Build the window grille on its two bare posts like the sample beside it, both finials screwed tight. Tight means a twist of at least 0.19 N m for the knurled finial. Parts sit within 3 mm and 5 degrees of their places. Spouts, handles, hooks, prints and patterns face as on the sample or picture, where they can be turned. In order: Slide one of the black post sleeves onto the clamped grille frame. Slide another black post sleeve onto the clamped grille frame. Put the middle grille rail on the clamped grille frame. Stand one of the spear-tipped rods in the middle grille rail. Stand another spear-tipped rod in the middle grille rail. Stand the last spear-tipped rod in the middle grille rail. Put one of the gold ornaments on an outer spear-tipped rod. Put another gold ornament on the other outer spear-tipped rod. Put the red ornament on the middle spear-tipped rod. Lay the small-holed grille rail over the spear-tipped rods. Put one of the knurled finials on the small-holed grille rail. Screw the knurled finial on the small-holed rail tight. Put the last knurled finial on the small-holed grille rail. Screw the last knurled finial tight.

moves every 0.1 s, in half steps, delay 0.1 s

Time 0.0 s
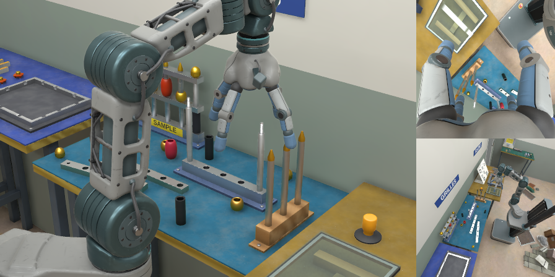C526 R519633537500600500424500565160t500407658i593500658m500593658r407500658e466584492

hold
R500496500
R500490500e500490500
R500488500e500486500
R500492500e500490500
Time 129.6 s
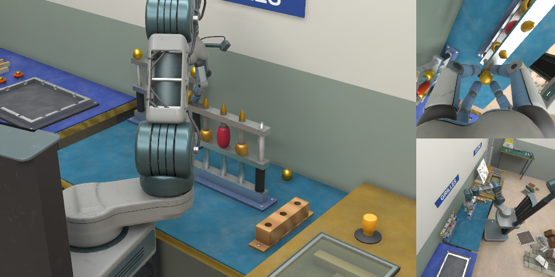C526 R485661646500600500430500428035t500473657i527500657m500527657r473500658e479590574

hold
R500500500500502500500t500505500i496500500m500495500r505500500
R502500499500558500500t500505500i496500500m500495500r505500500e503504496
R500500500500594500500t500503500i496500500m500500499r505500500
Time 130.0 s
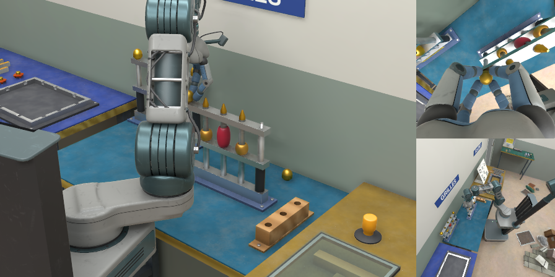C526 R485661646500600500451500413026t500478658i523500657m500523658r478500658e479590574

R500500500500608500500t500504498i495500498m500494497r506500497
R500500500500610500500t500512493i483500491m500481490r518500490
R500500500500610500500t500519489i472500483m500470483r529500482
R500500500500610500500t500521488i469500481m500468481r531500480
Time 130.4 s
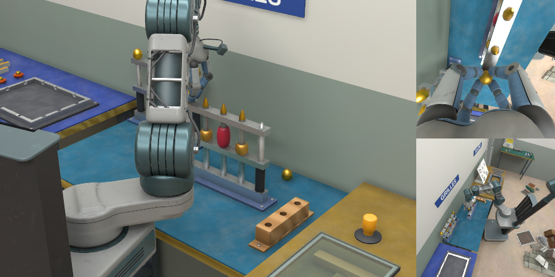C526 R485661646500600500404500473022t500480657i521500657m500521657r480500657e479589574

R500498500500612500500
R500498500500612500500e502502499
R500498500500610500500i471500482
R500496500500610500500
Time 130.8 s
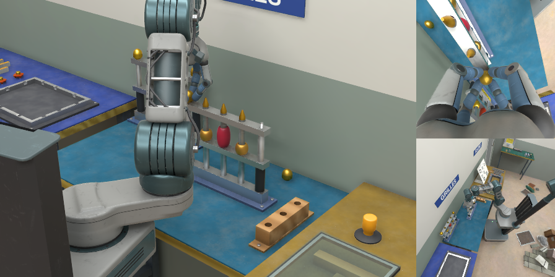C526 R485661646500600500414500552021t500481657i521500657m500520657r481500657e479589574

R498498501498610501500
R498496501500610500500
R498496501500610500500
R498496501500610500500
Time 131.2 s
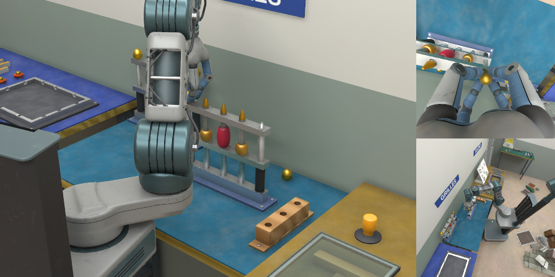C526 R485661646500600500478500598021t500481657i520500657m500520657r481500657e479588574

R498496501500610500500
R501496502500610500500e501502502
R501496502500612500500
R501496502500612500500
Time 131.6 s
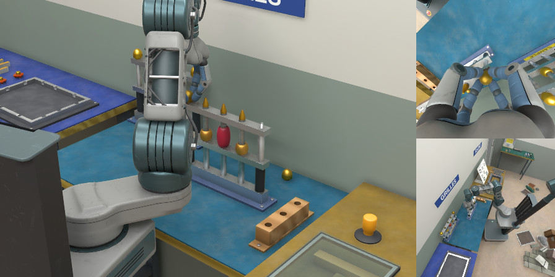C526 R485661646500600500556500583021t500480657i521500657m500520657r481500657e478588574

R501496502500610500500
R501496502500610500500
R501496502502610499500
R501496502502612499500
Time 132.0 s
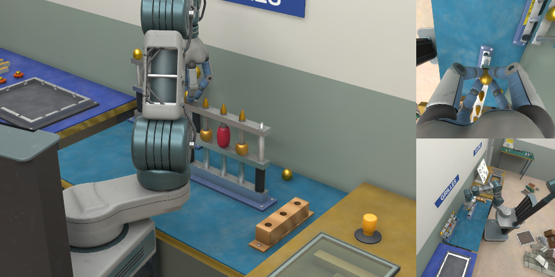C526 R484661646500600500599500517021t500481657i520500657m500520657r480500657e477587575

R501496502500612500500e502500499
R501496502500610500500
R501496502502610499500
R501496502502612499500
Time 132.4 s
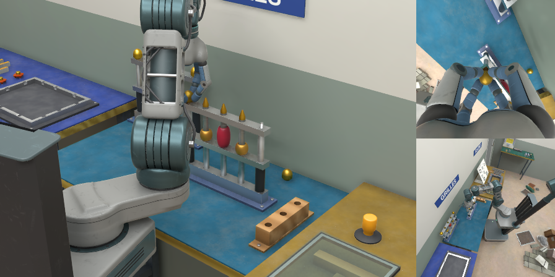C526 R484661646500600500580500440021t500481657i520500657m500520657r480500657e477586575

R503496501500610500500
R503496501500602500500
R500496500500566500500
R502496499502526499500
